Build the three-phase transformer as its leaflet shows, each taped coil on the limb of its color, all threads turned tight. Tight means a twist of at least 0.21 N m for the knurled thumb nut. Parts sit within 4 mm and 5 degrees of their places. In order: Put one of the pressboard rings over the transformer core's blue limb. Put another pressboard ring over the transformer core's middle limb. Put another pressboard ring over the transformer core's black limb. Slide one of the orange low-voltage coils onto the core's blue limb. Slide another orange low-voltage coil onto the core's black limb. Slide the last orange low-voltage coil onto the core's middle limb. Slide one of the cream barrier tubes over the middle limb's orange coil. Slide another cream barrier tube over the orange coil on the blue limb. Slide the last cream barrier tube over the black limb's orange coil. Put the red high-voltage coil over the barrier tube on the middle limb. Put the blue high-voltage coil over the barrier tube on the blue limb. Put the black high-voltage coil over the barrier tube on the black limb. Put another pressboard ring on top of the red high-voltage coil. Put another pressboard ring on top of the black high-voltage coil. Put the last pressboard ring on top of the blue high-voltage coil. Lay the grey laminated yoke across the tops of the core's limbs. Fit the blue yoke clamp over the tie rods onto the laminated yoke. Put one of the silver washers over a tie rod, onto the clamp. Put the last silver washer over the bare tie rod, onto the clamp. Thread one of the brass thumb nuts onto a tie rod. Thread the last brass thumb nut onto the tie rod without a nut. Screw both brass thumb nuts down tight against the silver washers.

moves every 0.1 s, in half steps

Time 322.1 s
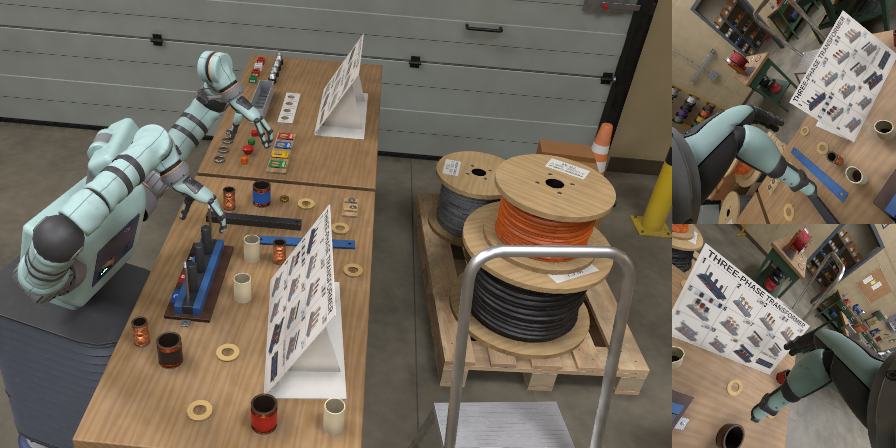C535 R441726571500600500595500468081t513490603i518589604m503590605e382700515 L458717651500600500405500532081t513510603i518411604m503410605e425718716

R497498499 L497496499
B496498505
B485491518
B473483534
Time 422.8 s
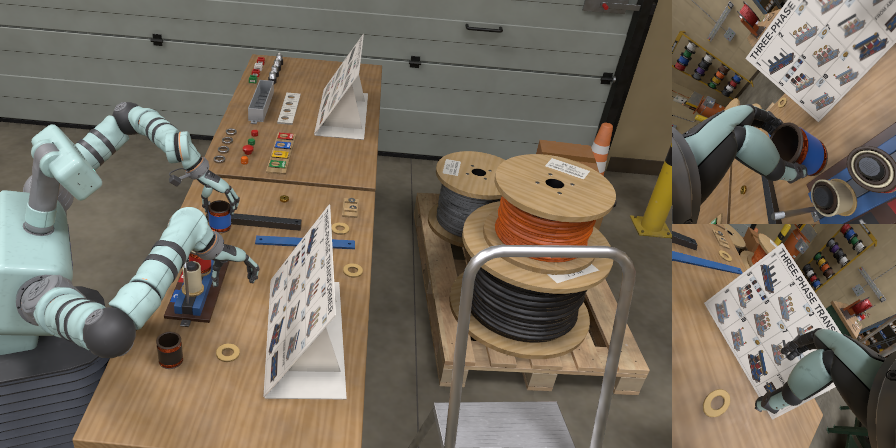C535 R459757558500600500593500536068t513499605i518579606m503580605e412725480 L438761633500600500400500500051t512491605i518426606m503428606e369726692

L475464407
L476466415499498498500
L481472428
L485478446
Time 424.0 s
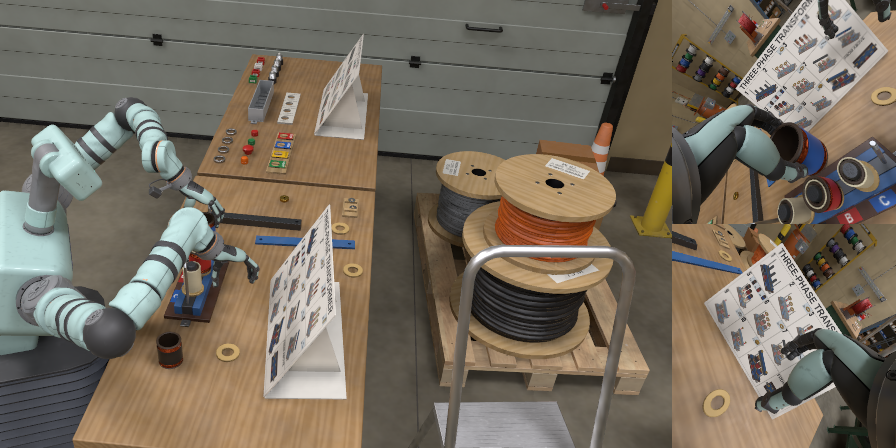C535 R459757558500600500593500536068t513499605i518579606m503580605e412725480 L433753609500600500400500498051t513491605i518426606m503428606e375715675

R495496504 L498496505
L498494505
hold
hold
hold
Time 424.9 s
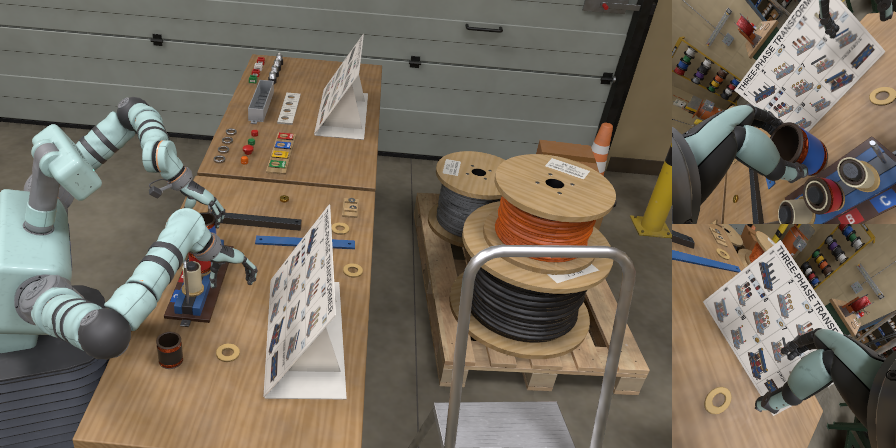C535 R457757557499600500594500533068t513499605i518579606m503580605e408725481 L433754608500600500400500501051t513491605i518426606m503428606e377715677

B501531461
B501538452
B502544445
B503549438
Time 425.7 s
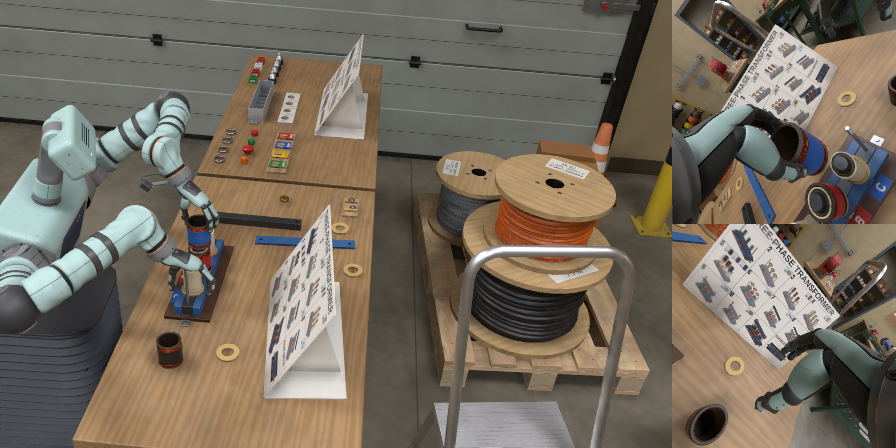C535 R436756549500600500600500500068t513499605i518579606m503580605e361725495 L431753606500600500406500534051t513491605i518426606m503428606e403715690

B504561423
B504559425
B504557427
B503553432
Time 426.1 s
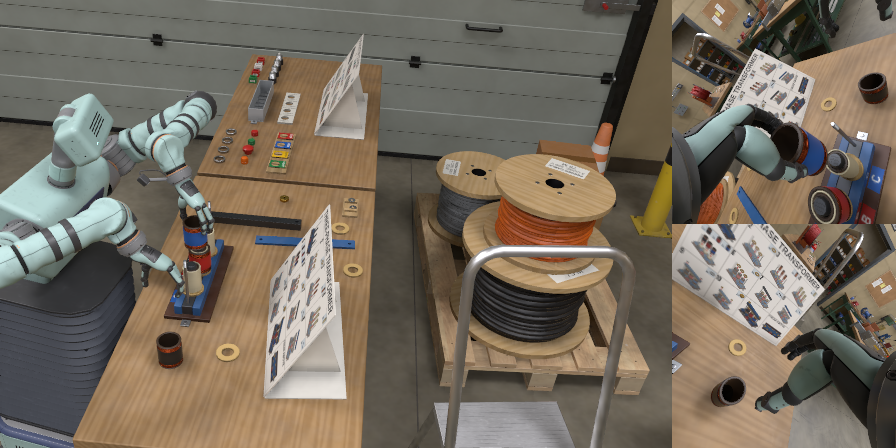C535 R418756549500600500596500473068t513499605i518579606m503580605e335725513 L428753605500600500418500558052t513491605i517427606m503428606e421715692

L498496501 B503549438
B502544444
B502538452
B501530462
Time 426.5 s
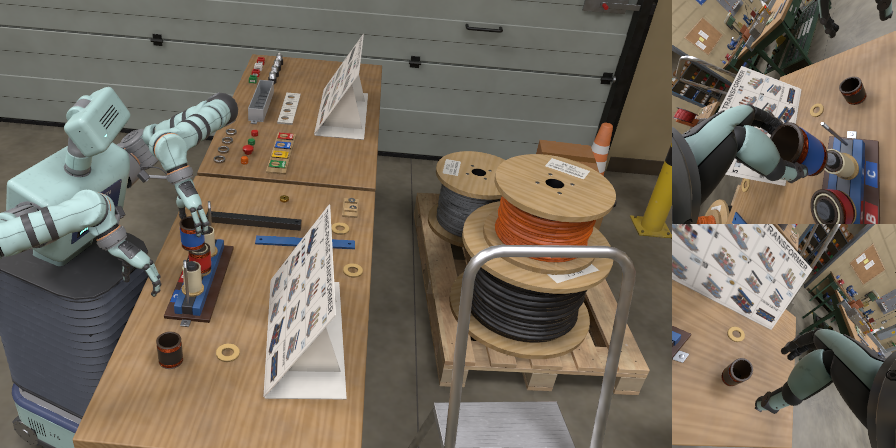C535 R407756551500600500590500457068t513499605i518579606m503580605e318725530 L426754604500600500430500571052t513491605i517427606m503428606e435715691

B500522471
B500515481
B501507491
hold
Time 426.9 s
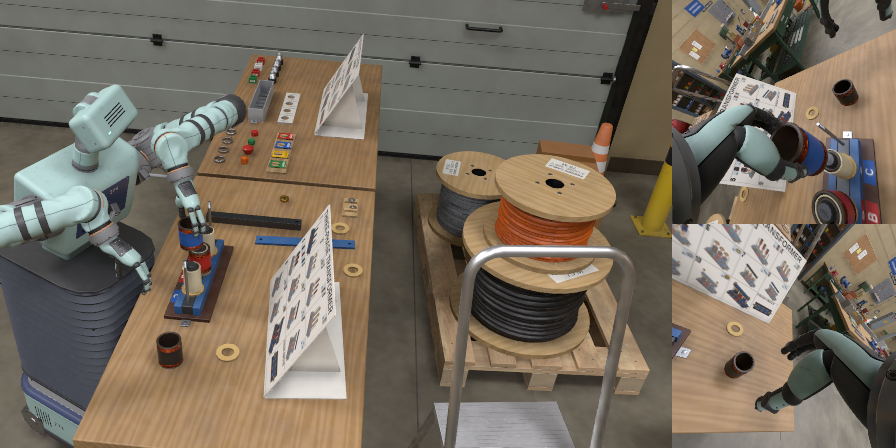C535 R403756552500600500587500451068t513499605i518579606m503580605e313725537 L426753604500600500435500576052t513491605i517427606m503428606e439715690

hold
hold
hold
hold
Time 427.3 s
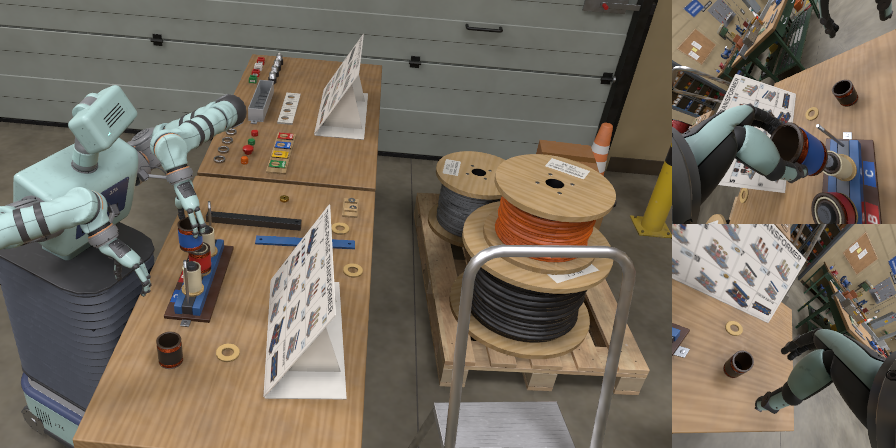C535 R403757551500600500587500451068t513499605i518579606m503580605e313725536 L426754603500600500435500576052t513491605i517427606m503428606e439715690

hold
hold
hold
L497510503
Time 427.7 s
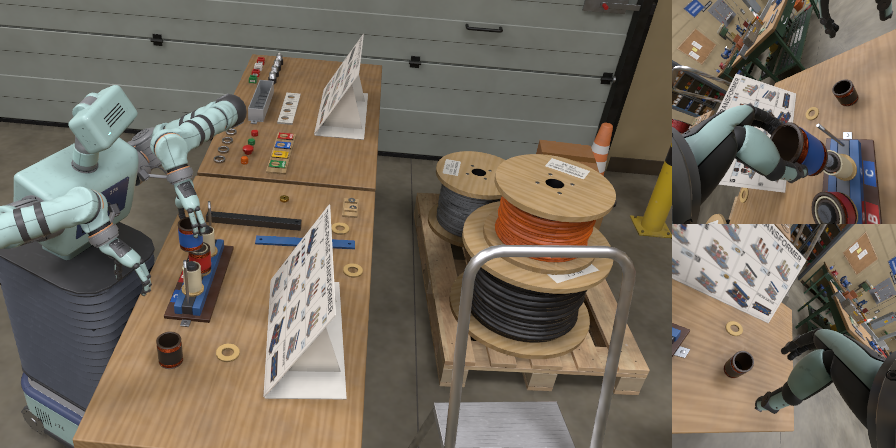C535 R403757551500600500587500451068t513499605i518579606m503580605e313725536 L426754603500600500435500576052t513491605i517427606m503428606e439715690

L496526501
L496536499
L496538499
L496532501
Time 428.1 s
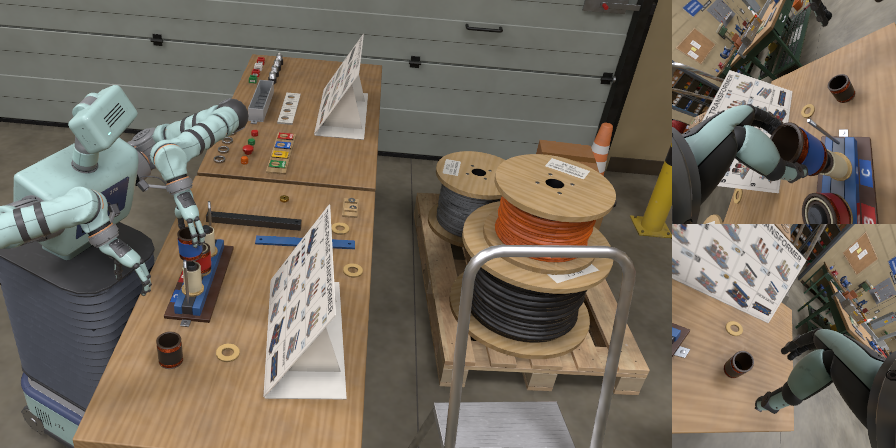C535 R403757551500600500587500451068t513499605i518579606m503580605e313725536 L425762603500600500435500576052t513491605i517427606m503428606e441718689

L497522503
L497508503
hold
hold
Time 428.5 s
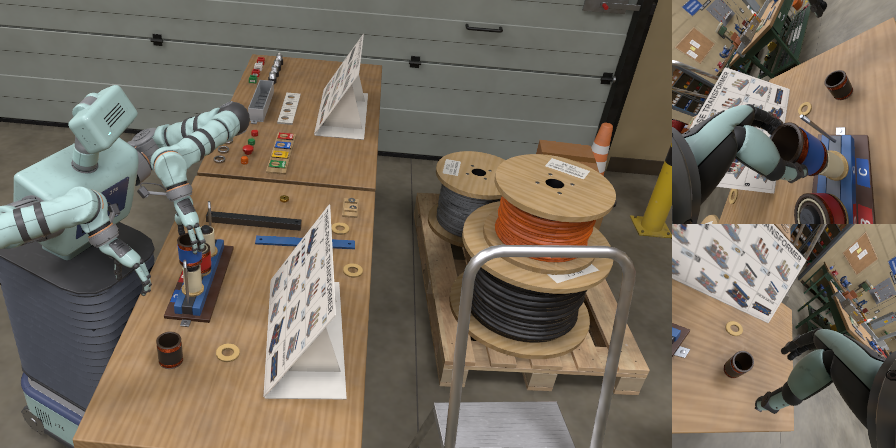C535 R403756551500600500587500451068t513499605i518579606m503580605e313725536 L425765603500600500435500576052t513491605i517427606m503428606e442720688

L499506504
L501514504
L501514504
L499512503
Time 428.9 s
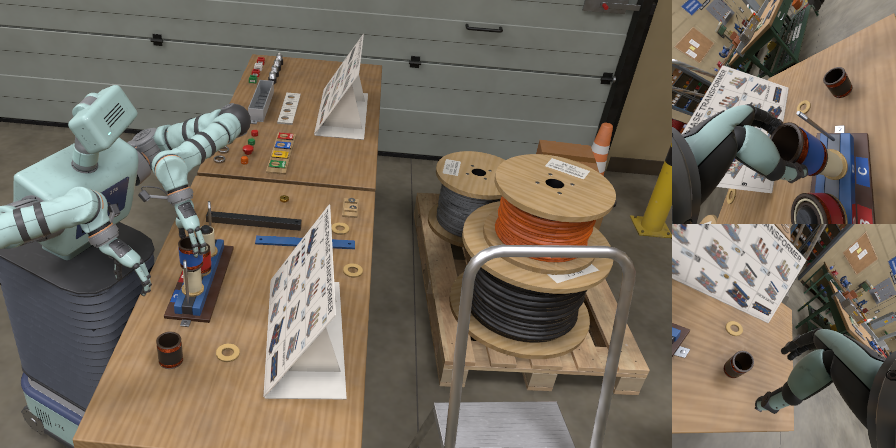C535 R403757551500600500587500451068t513499605i518579606m503580605e313725536 L425768603500600500435500576052t513491605i517427606m503428606e443721688

L497512503
L497516503
L499530503
L499542503
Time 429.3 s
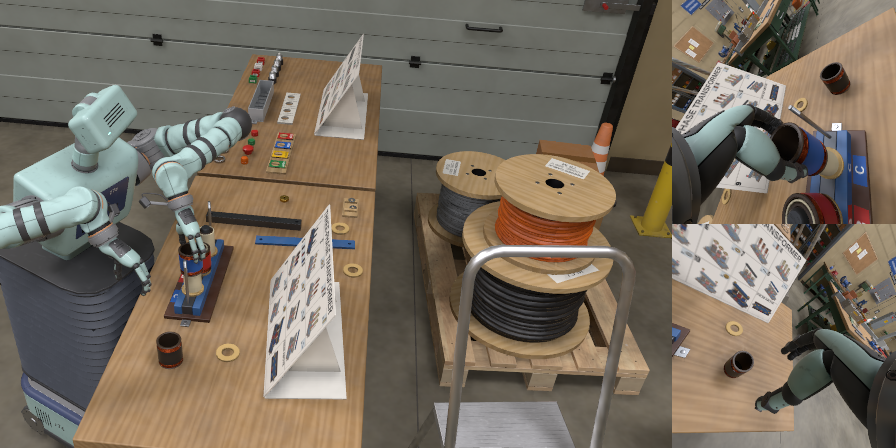C535 R403756551500600500587500451068t513499605i518579606m503580605e313725536 L425774603500600500435500576052t513491605i517427606m503428606e444724687

L499550503
L499554504
L499544504
L499526503
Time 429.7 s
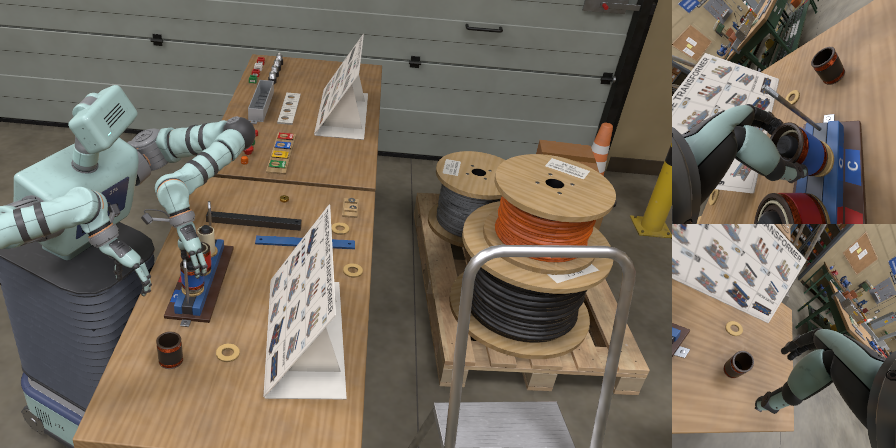C535 R403757551500600500587500451068t513499605i518579606m503580605e313725536 L425786603500600500434500576052t513491605i517427606m503428606e446730685

L497510503
hold
hold
hold
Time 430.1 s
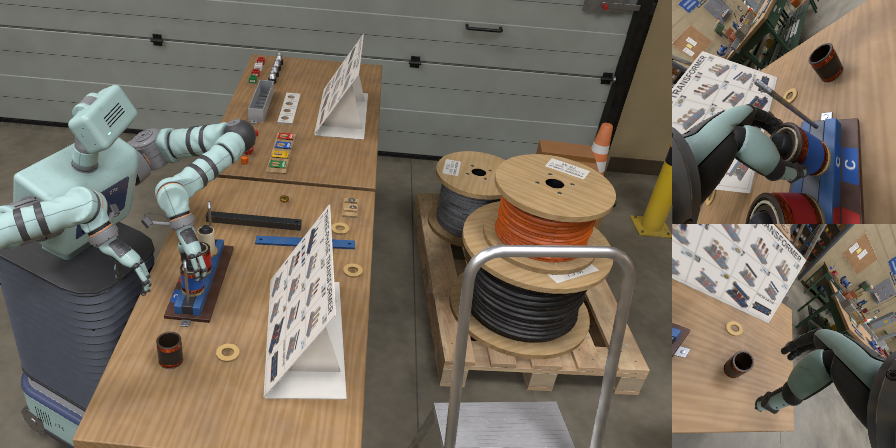C535 R403756551500600500587500451068t513499605i518579606m503580605e313725536 L425788603500600500435500576052t513491605i517427606m503428606e446731685

R509516501t500497500i500504500m500503500 L499498503t500487499i500507500m501506499
R521538499500502500500t500494500i500507500m500507500 L499494503t500496500i500502500m500502500
R529556498500506500500 L501472504t500501500i500499500m500499500
R535568496 L505450507t500501500i500499500m500499500
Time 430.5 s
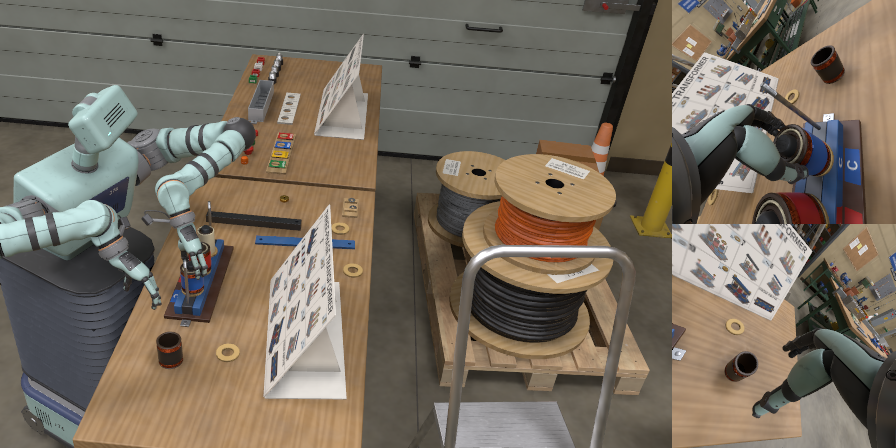C535 R408767550499600500586501449080t513493604i518586605m503586605e317726535 L425785603500600500435500576054t512493605i518425606m503427606e446730686

R538574495499506498500 L512446517t500501500i500498500m500498500
R541578496497506499500 L525456527500502500500t500504500i500497500m500497500
R541574496497506499500 L543472542500504500500t500508500i500493500m500494500
R535564496 L561486557500504500500i500495500
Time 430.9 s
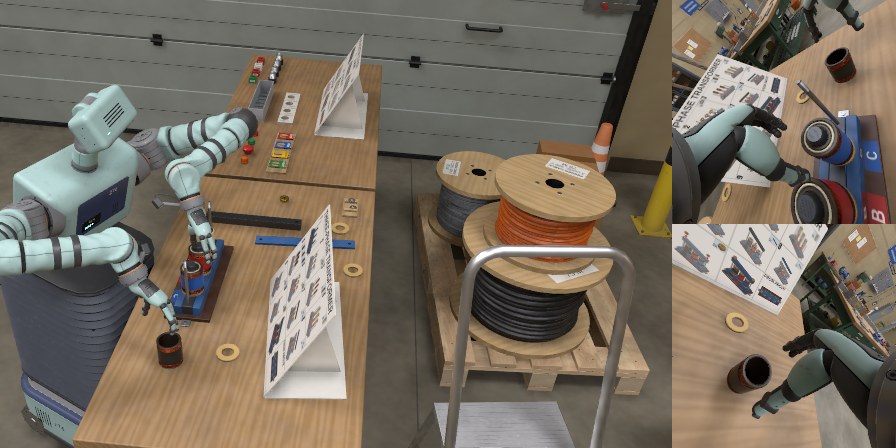C535 R416782549500600500584500446081t513493604i518586605m503586605e327730534 L431777608500600500436500577062t512497605i518421606m503424606e447727695

R525548498500504500500 L571498568500506500500i500499500
R517530500 L575508573500506500500
R509514501 L575514573500506500500
R501502502499500498500e507498502 L574518571500506500500
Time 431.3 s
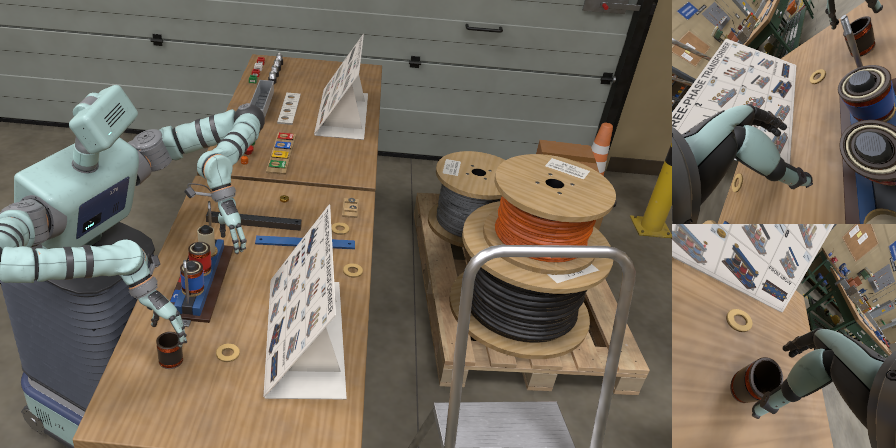C535 R421791548499600500583501444081t513493604i518586605m503586605e333732533 L448779624499600499439500580068t512501605i518420606m503421606e450734716

L574520571502504499500
L574520571502504499500
L576520571500506500500
L576520571500506500500
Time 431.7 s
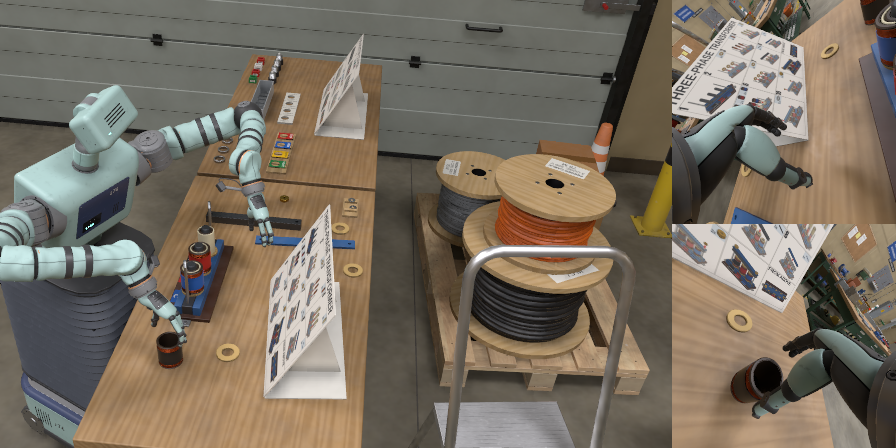C535 R421791548500600500583500444081t513493604i518586605m503586605e332732534 L467785642499600499443500582068t512501605i518420606m503421606e446741734

L574520571502506499500
L574520571501506497500
L576520571499506498500
L576520571500504500500
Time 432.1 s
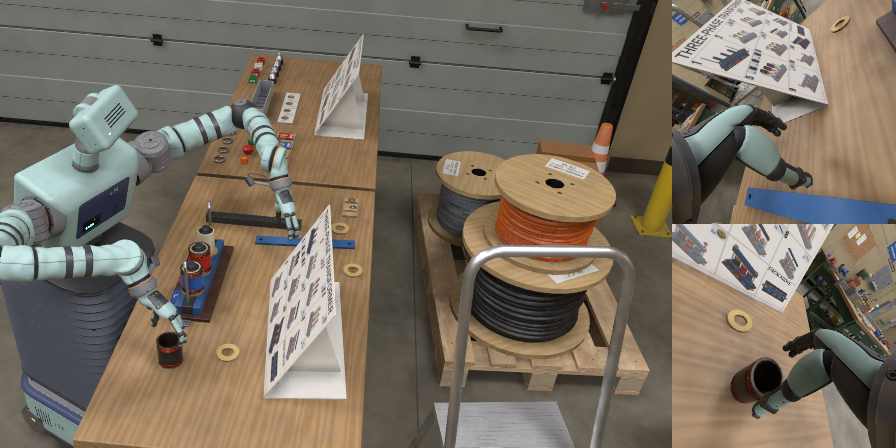C535 R421791549500600500583500444081t513493604i518586605m503586605e332732534 L482789656500600499447500585068t512501605i518420606m503421606e442744744

L574518569500504500500
L574518571501506497500
L574520569501506497500
L574520569502506499500e508514493
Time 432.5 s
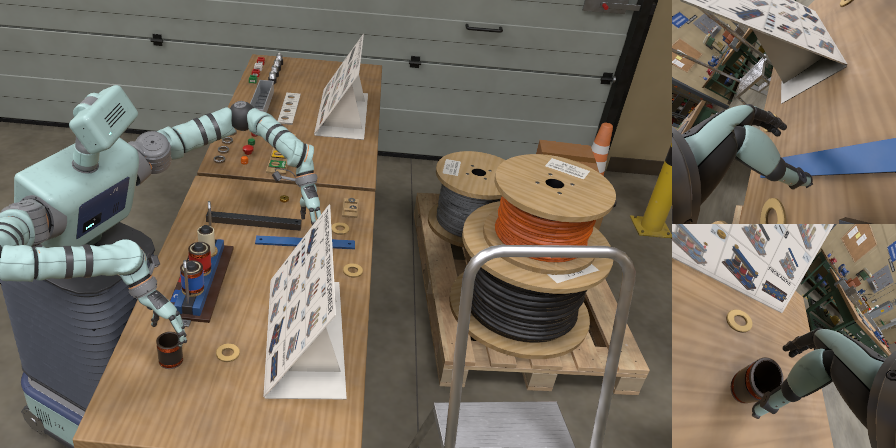C535 R421791549500600500583500444081t513493604i518586605m503586605e332732534 L501795673499600500451500587068t512501605i518420606m503421606e440748748

L574520571502506499500
L573518567499506498500
L567518563499504498500
L558514556501504497500
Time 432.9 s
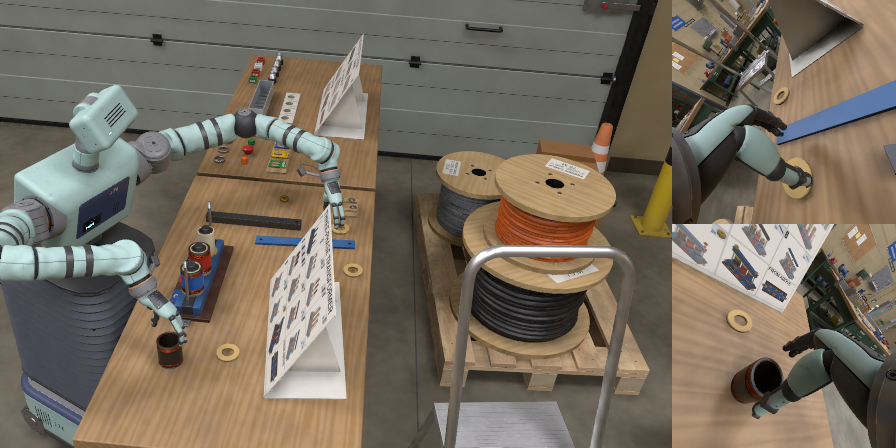C535 R421791549500600500583500444081t513493604i518586605m503586605e332731534 L517800688499600499454501589068t512501605i518420606m503421606e443752745

L544510540
L529508528502502499500
L514502514
hold
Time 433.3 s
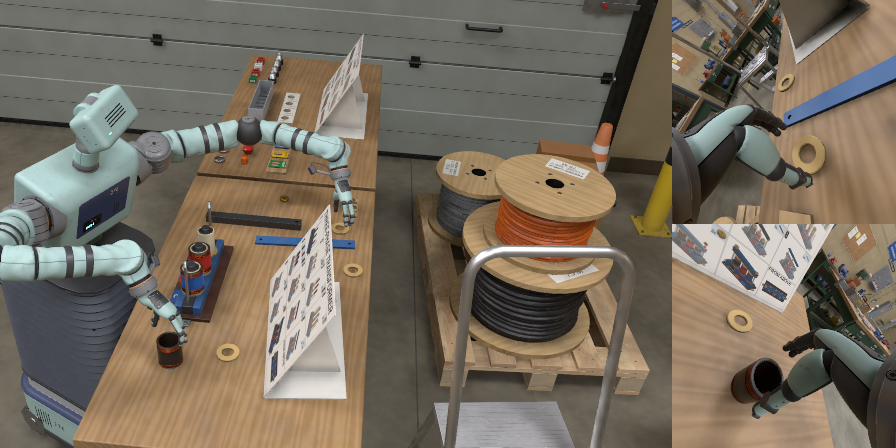C535 R421791549500600500583500444081t513493604i518586605m503586605e332731534 L523802694499600499456500590068t512501605i518420606m503421606e446756740

hold
hold
hold
hold
R497498497 L497494497
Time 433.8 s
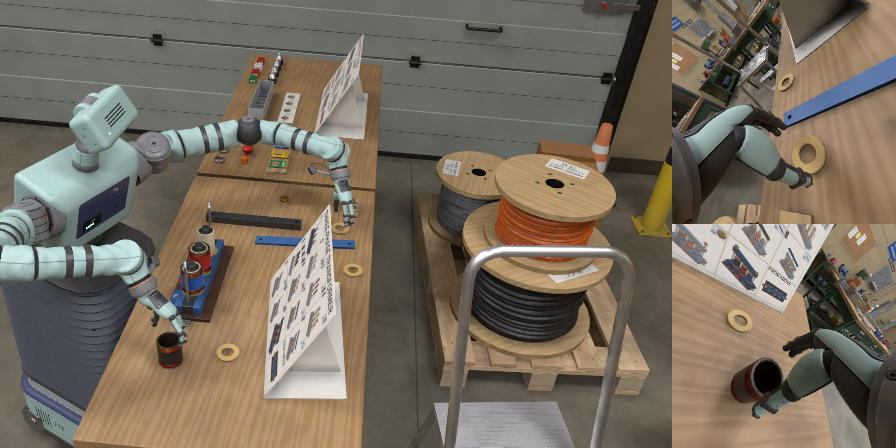C535 R421791549500600500583500444081t513493604i518586605m503586605e332731534 L523802694499600500456500590068t512501605i518420606m503421606e446756740

L496494495
hold
hold
hold
R498520501t500506500i500495500m500495500 L496496501500494500500
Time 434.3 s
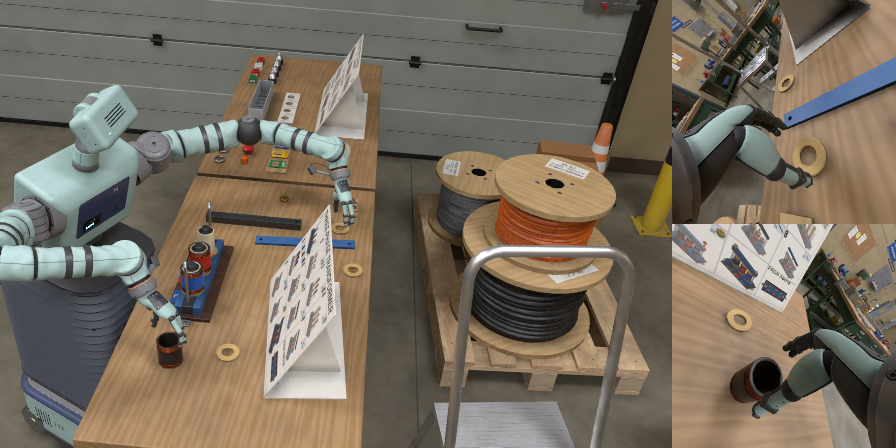C535 R421791548500600500583500444081t513493604i518586605m503586605e332732534 L523801693500600500456500590068t512501605i518420606m503421606e446756740

R497540499t500512500i500490500m500489500 L497496499500486500500
R497540499t500512500i500489500m500488500 L497496499500480500500
R497532499t500511500i500490500m500488500 L496496501500476500500
R496518501t500502500i500494500 L496496501500472500500
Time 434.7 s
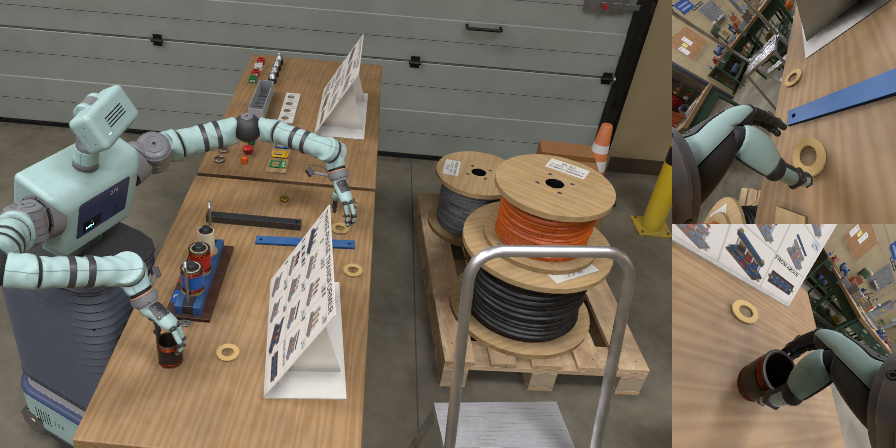C535 R421799548500600500583500444056t513505605i518573606m503573605e334735533 L523802693499600500443500582068t512501605i518420606m503421606e445754743

Rt500504500i500501500m500501500 L496496501499470498500
Rt501510500i500497500m500502500 L496496501499470498500
Rt501516499i500492500m501499499 L498496501500470500500
R499494498 L497496499500474500500e499486498
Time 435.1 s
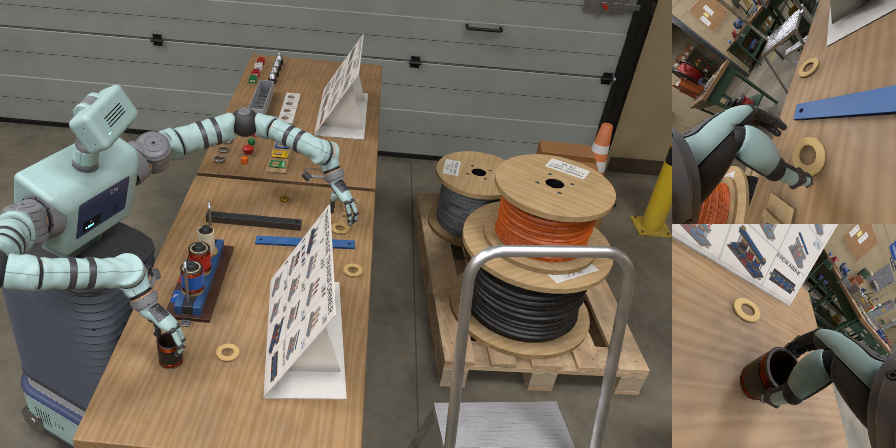C535 R420800548500600500583500444053t513508605i518573606m503573605e334735533 L523801693500600499426500567068t512501605i518420606m503421606e443752745

R499490498t501516498i499488499m500494499 L497496499502478499500
R498476501t501516498i499487499m500493499 L496496499500484500500
R496462501 L496496501500490500500
R496458501 L497496503500494500500
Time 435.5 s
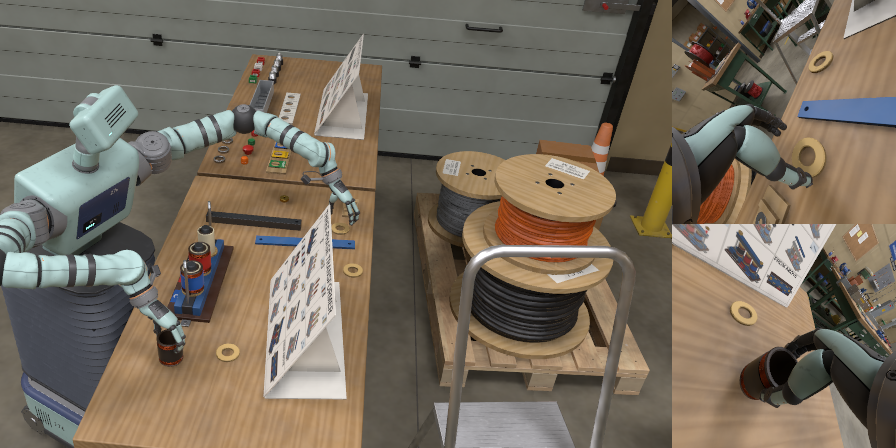C535 R421796548500600500583500444052t513508605i518572605m503572605e333734533 L523802693500600500417500557068t512501605i518420606m503421606e442749746

R498464501
R500476500
hold
hold
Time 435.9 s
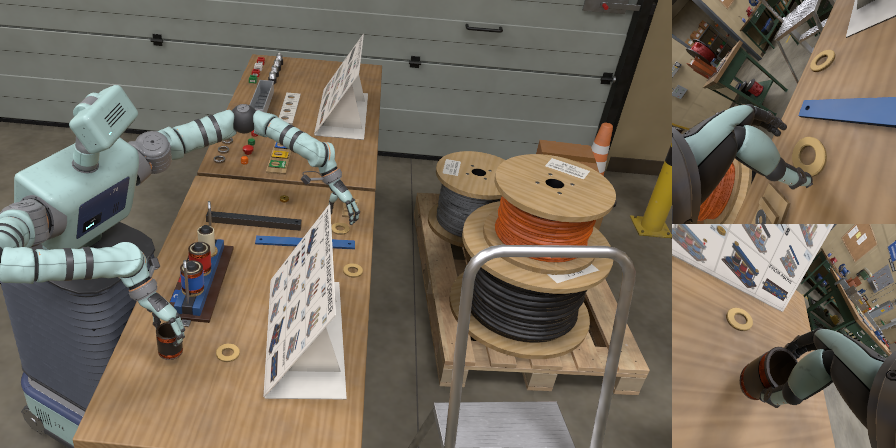C535 R421792548500600500583500444052t513508605i518572605m503572605e332732533 L523802693500600499417500556068t512501605i518420606m503421606e442749746

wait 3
L496496501
hold
L496496501
hold
hold
L496510501
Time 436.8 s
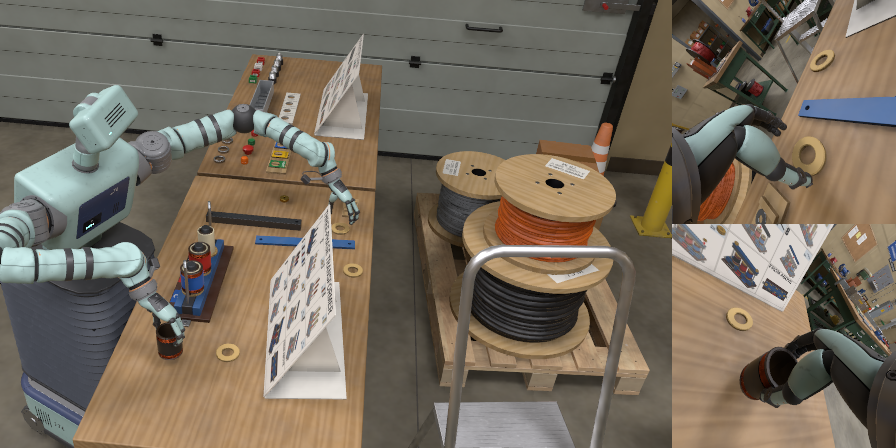C535 R421792548500600500583500444052t513508605i518572605m503572605e332732533 L523802694500600499417500556068t512501605i518420606m503421606e442749746

L496526501
L498534501499500498500
L498534501
L496528499
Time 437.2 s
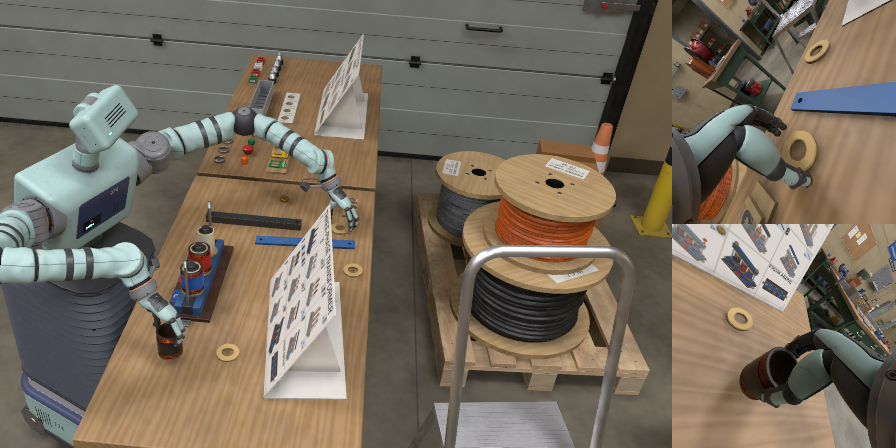C535 R421792548500600500583500444052t513508605i518572605m503572605e332732533 L523809694500600499417501556068t512501605i518420606m503421606e442752746

L496518499
hold
L498500501m500499500
L498500501500500500500
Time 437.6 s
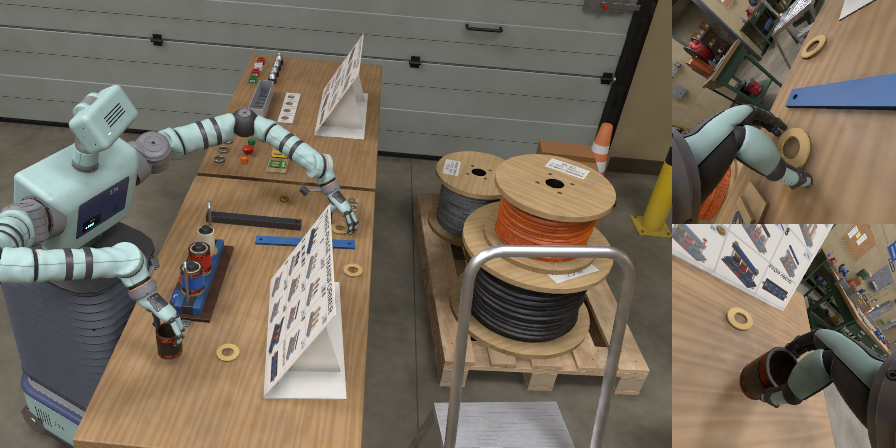C535 R421792548500600500583500444052t513508605i518572605m503572605e332732533 L523811694501600499417501556068t512501605i518420606m503420605e442753746

Lt500496500i500501500m500501500
Lt501489501i500505501m500503500
Lt501487501i500507501m500505500
Lt500490500i500505500
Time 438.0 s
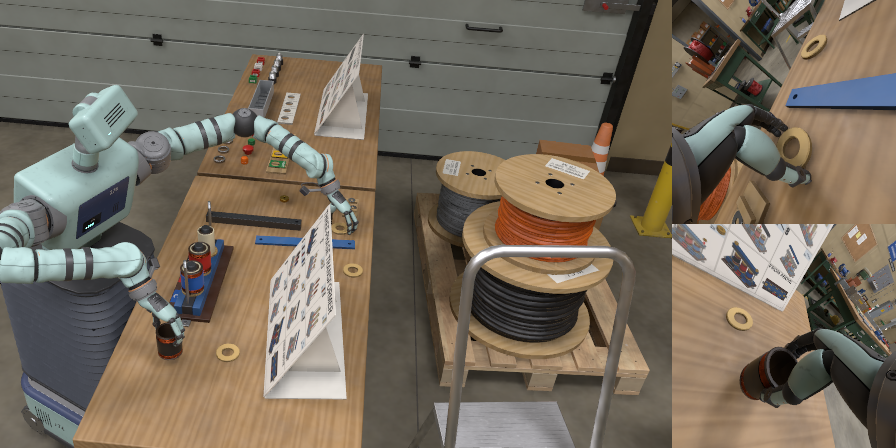C535 R421792548500600500583500444052t513508605i518572605m503572605e333732533 L523811694501600499417501556061t513497605i518424607m503423605e442753746

Rt501517498m500495500
Li500502500m500502500
Li500502500m500502500
Li500503500m500503500
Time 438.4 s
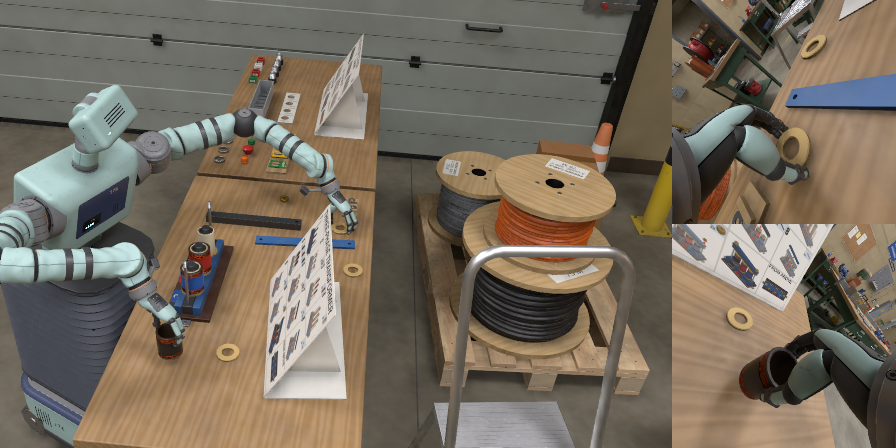C535 R421792548500600500583500444052t513508605i518572605m503572605e333732533 L523811694501600499417501556055t513494605i518426606m503426605e443753746

Lt501495500
hold
Lt501494500i500503500
hold
R497492503 L498498501
R499476515500496500500 L498482501
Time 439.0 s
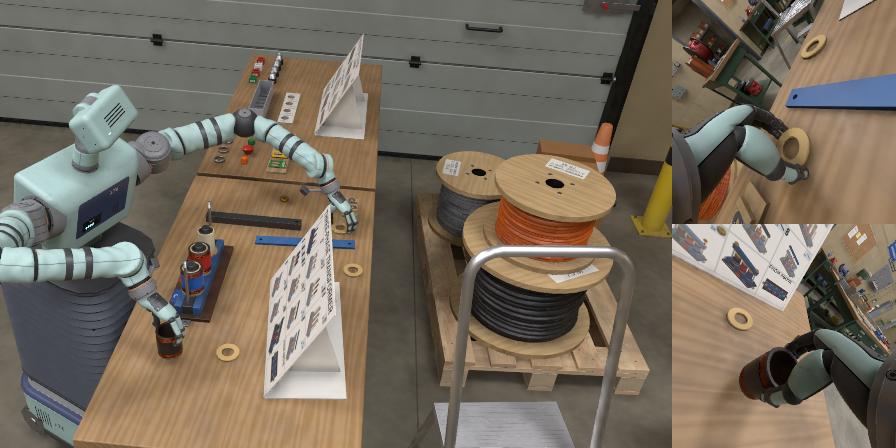C535 R420791549500600500583500445052t513508605i518572605m503572605e332732533 L523811694500600499417501556053t513493605i518427606m503427605e443753746

R501458527500492500500 L498464501
R501440540500488500500 L496460501500500500500
R499428551500484500500 L494466502501500502500i500504500m500502500
R501420557500482500500 L496478501
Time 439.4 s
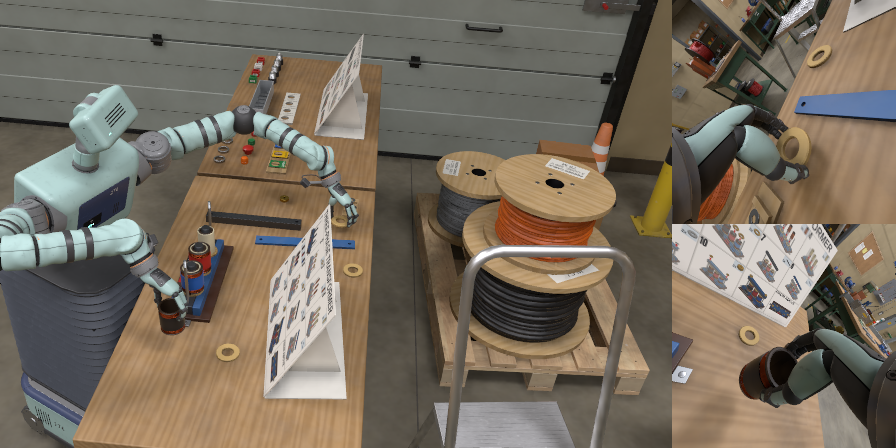C535 R421780556500600500588500452052t513508605i518572605m503572605e333728535 L523805694500600499417500556053t513493605i518427606m503427605e442750747

R504416558500482500500
R504416560500480500500e516464520
R503416561500480500500e516464522
R501420563500480500500e521468522
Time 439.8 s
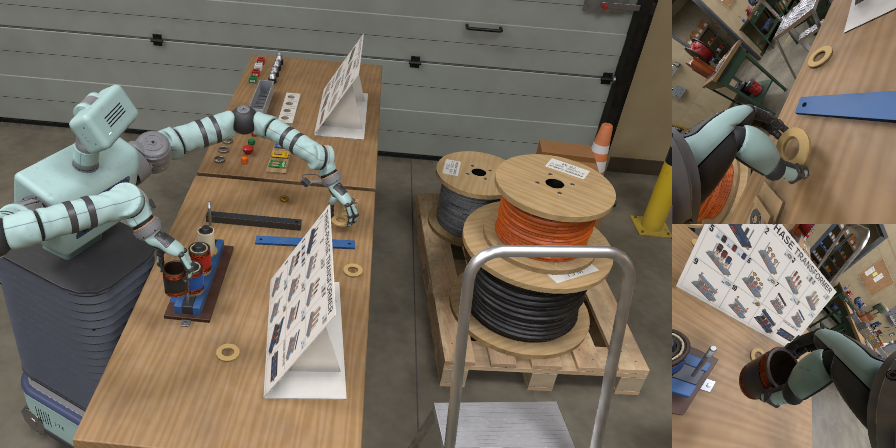C535 R422760572500600499595500467052t513508605i518572605m503572605e335720540 L523804694500600499417500556053t513493605i518427606m503428605e442750746

R502430565502480499500e525472523
R505450573502478499500
R504472583500474500500
R505488592500470500500
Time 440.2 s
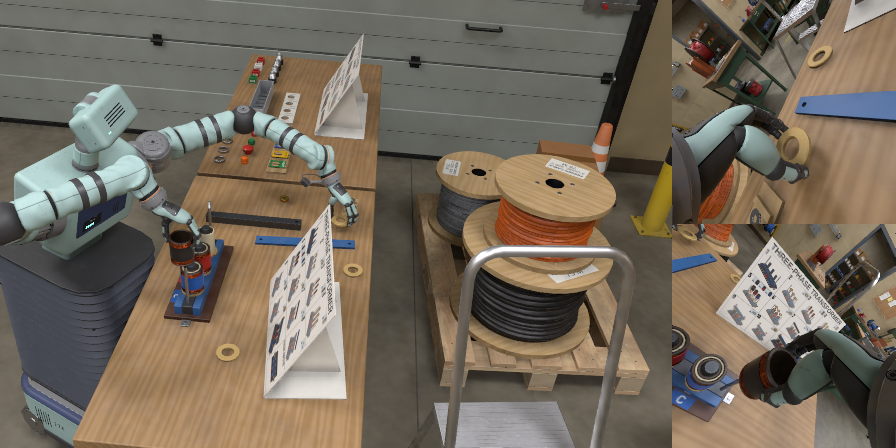C535 R424752589499600499599501486052t513508605i518572605m503572605e341714545 L523804694500600499417500556053t513493605i518427606m503428605e442750746

R506498595502468499500 Lt499494500m500502500
R505508598502468499500
R505516596502470499500
R505520596501470497500
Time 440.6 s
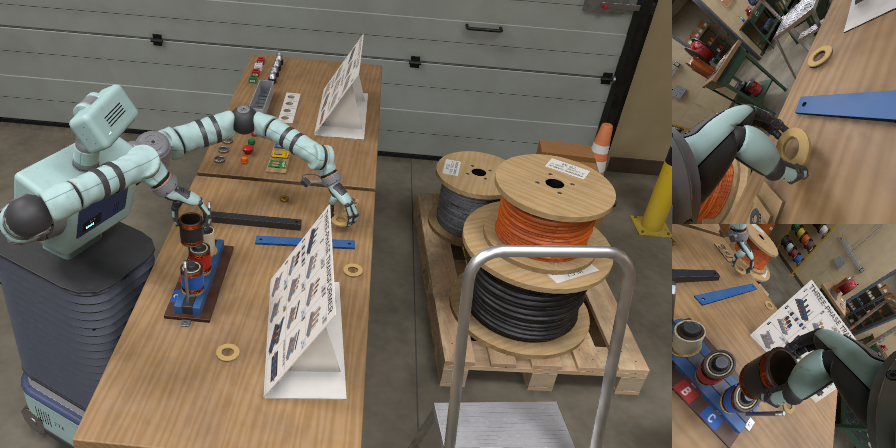C535 R425755611500600499600501510052t513508605i518572605m503572605e353713551 L523804694500600499417500556053t512493605i518427606m503428605e442750746

R505524596502470499500
R506526594502470499500
R505524592502470499500e556510539
R504522583502472499500e550510539
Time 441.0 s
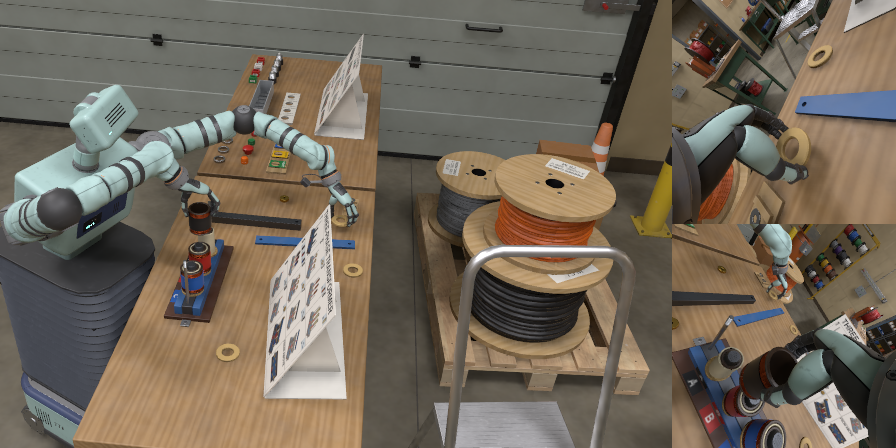C535 R427760630499600499596501530052t513508605i518572605m503572605e365714559 L523804694500600499417500556053t512493605i518427606m503428605e442750746

R502518571502476499500
R502512554502482499500 Lt501494500
R501508538502488499500
R499504520501494497500
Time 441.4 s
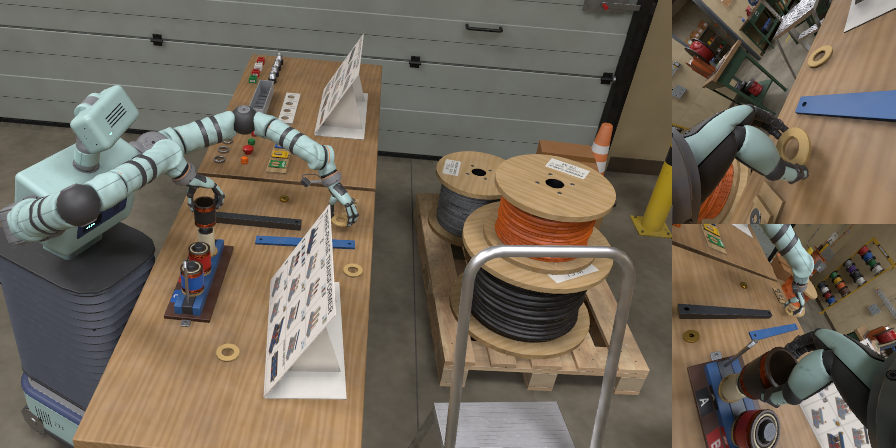C535 R428764643499600499590501543052t513508605i518572605m503572605e373716566 L523804694500600499417500556053t512493605i518427606m503428605e442750746

R498498505501498497500
hold
hold
R495498498
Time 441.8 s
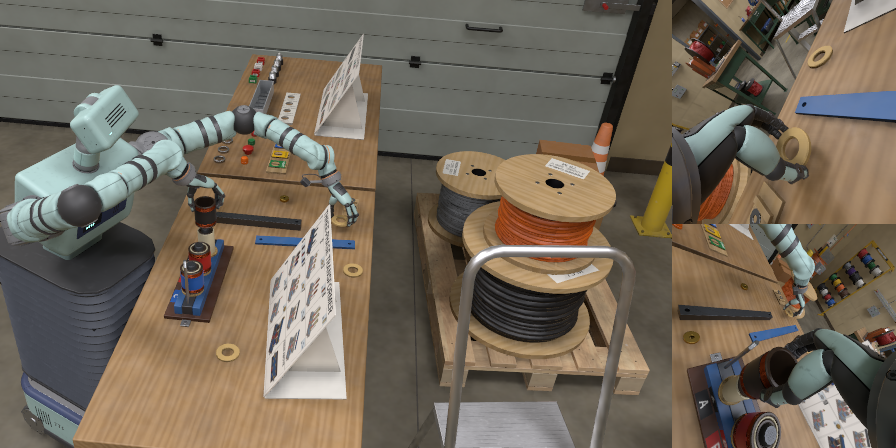C535 R428765644500600500590500544052t513508605i518572605m503572605e373716567 L523804694500600499417500556053t513493605i518427606m503428605e442750746

R494502496
R496508495
R497514497
R496514499
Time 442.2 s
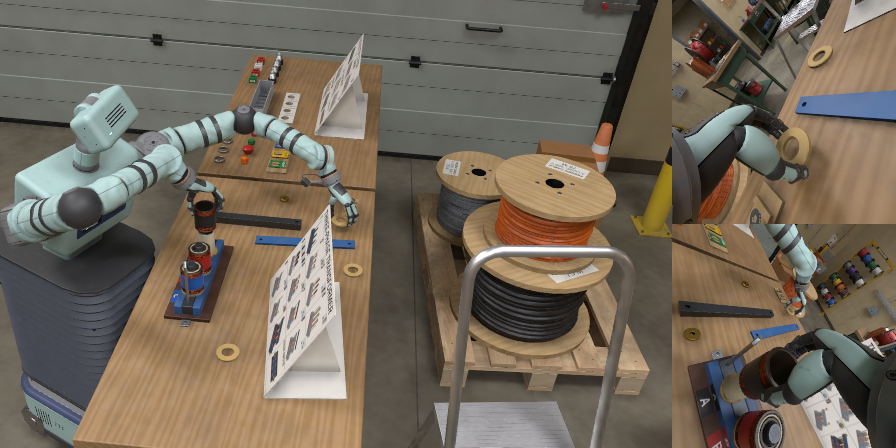C535 R428768643500600500590500544052t513508605i518572605m503572605e374717566 L523804694500600499417500556053t513493605i518427606m503428605e442750746

R496512499
R497514499
R496518499
R496532499
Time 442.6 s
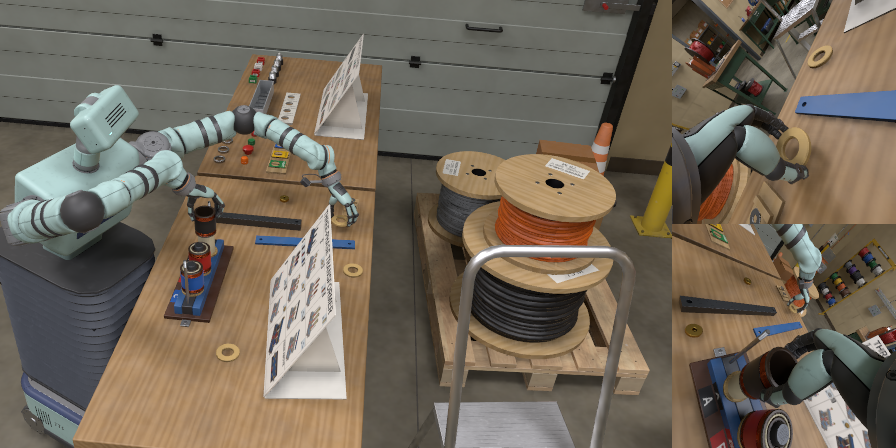C535 R428773643500600500590500544052t513508605i518572605m503572605e375719566 L523804694500600499417500556053t513493605i518427606m503428605e442750746

R498546501
R497552499
R496550499
R496540499
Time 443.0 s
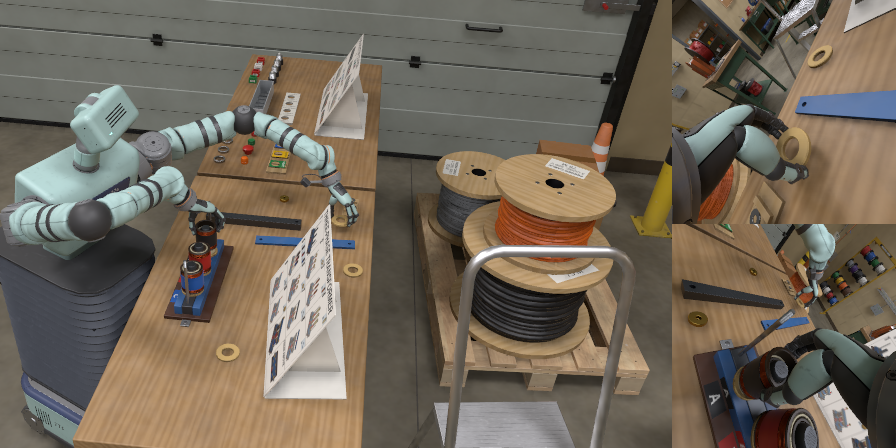C535 R428785643500600500590500544052t513508605i518572605m503572605e378724565 L523804694500600499417500556053t513493605i518427606m503428605e442750746

R496526499
R496510499
hold
hold
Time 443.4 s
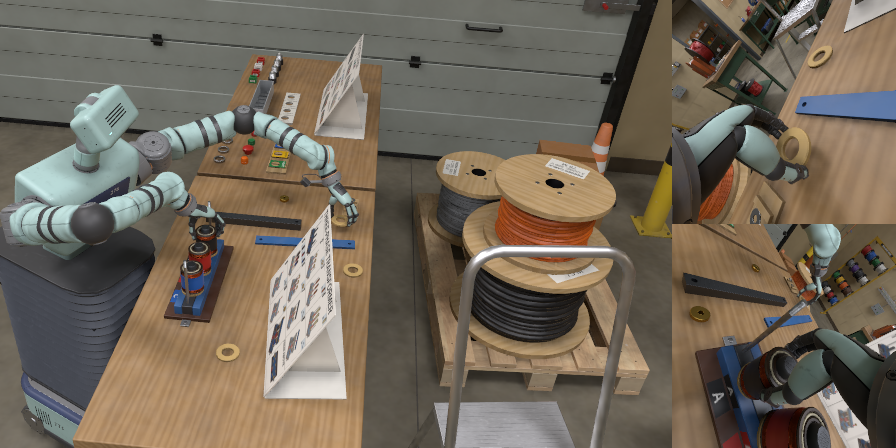C535 R428788643500600500590500544052t513508605i518572605m503572605e379727565 L523804694500600499417500556053t513493605i518427606m503428605e442750746

R497496499t500513499i500491500m500496500 L478490487500498500500
R497492499t500504500i500497500m500499500 L458484472500496500500
R497472497t500499500i500501500m500501500 L441476459500496500500
R498452494500502500500t500499500i500501500m500501500 L427474450500496500500
